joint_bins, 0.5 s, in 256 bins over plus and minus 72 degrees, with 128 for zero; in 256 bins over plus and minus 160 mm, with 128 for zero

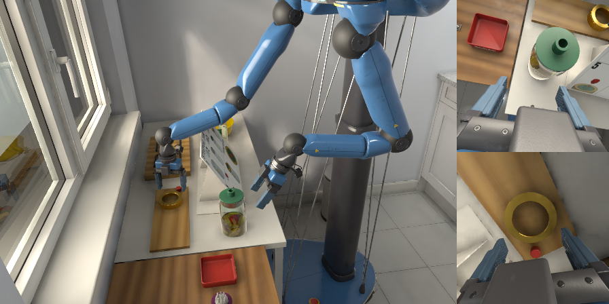R joints -6 31 49 4 -78 -55, 608 -148 72, 3 6 -100, 87 -49 0, 94. L joints -13 -34 131 -1 -64 6, 344 158 171, 54 -11 -84, -15 -99 3, 86. Torso joints 795. Base. Camera 670 1094 925, -21 -84 -50, -96 28 -6

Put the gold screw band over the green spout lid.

128 128 128 128 128 129 255 116 127 97 116 186 136 255 128 128 128 128
